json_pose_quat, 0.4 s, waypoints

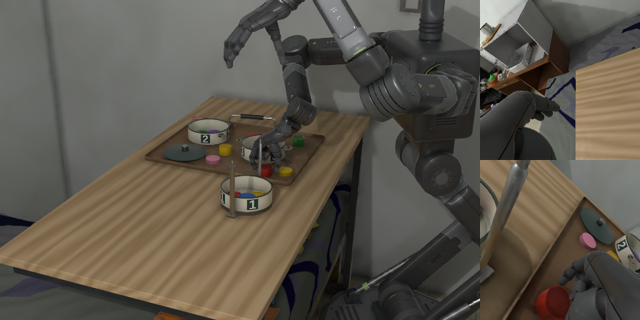R 439 -125 29, 0 0 -100, 91 -40 0, 36, tips 14 11 125, 15 82 125, 7 44 74, -10 40 66, -21 39 59. L 524 319 493, 0 0 -100, -100 0 0, 96, tips 15 12 123, 21 -106 124, 4 -106 125, -13 -107 122, -28 -104 102. Base. Camera 672 1602 832, -8 -91 -41, -100 9 1
{"right": {"position": [0.439, -0.125, 0.029], "rotation": [0.000, -0.838, -0.546, 0.001], "gripper": 0.036, "thumb": [0.014, 0.011, 0.125], "index": [0.015, 0.082, 0.125], "middle": [0.007, 0.044, 0.074], "ring": [-0.010, 0.040, 0.066], "little": [-0.021, 0.039, 0.059]}, "left": {"position": [0.524, 0.319, 0.493], "rotation": [0.000, 0.706, -0.708, 0.000], "gripper": 0.096, "thumb": [0.015, 0.012, 0.123], "index": [0.021, -0.106, 0.124], "middle": [0.004, -0.106, 0.125], "ring": [-0.013, -0.107, 0.122], "little": [-0.028, -0.104, 0.102]}, "base": [0.000, 0.000, 0.000]}

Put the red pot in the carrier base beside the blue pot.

{"right": {"gripper": 0.008, "thumb": [0.015, 0.027, 0.124], "index": [0.015, 0.067, 0.125], "middle": [0.007, 0.044, 0.075], "ring": [-0.010, 0.040, 0.065]}, "left": {"position": [0.525, 0.319, 0.493]}}
